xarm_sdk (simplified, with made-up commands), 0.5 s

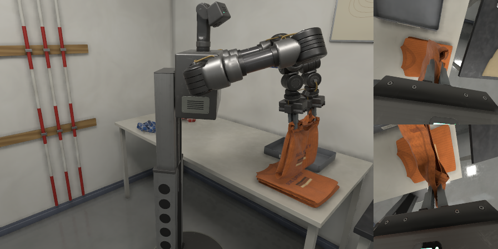R 480 -20 351, 17 5 -98, 76 -64 10, 9. L 601 135 346, 20 8 -98, 76 -64 10, 8. Base. Camera 194 -1206 736, -17 93 -32, 98 18 1
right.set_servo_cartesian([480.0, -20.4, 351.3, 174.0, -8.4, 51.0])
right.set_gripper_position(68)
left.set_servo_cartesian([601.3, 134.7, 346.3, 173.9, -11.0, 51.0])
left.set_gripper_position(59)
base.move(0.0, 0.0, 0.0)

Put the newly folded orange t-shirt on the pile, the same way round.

right.set_servo_cartesian([539.7, -61.4, 349.8, 172.2, -9.1, 52.1])
right.set_gripper_position(46)
left.set_servo_cartesian([661.4, 93.7, 345.4, 172.3, -11.9, 52.1])
left.set_gripper_position(36)
